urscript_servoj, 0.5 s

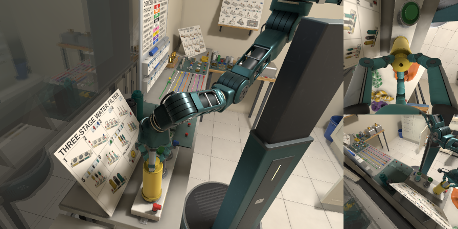R joints -118 55 49 -39 -92 -108, -132 540 203, 0 0 -100, -76 -65 0, 34, tips 0 -24 151, 22 13 151, -23 13 151. Torso joints 789. Base. Camera -564 664 697, 77 -30 -56, -31 -95 9
servoj([-2.0629, 0.9528, 0.8471, -0.6773, -1.6075, -1.8822])
rq_move(196)
set_thumb([0.000, -0.024, 0.151])
set_index([0.022, 0.013, 0.151])
set_middle([-0.023, 0.013, 0.151])
set_torso([0.789])
set_base([0.000, 0.000, 0.0000])

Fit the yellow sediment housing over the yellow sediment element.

servoj([-2.0596, 0.9166, 0.9289, -0.6512, -1.5752, -2.0068])
rq_move(183)
set_thumb([0.000, -0.028, 0.151])
set_index([0.025, 0.014, 0.152])
set_middle([-0.026, 0.015, 0.152])
set_base([0.000, 0.000, 0.0002])
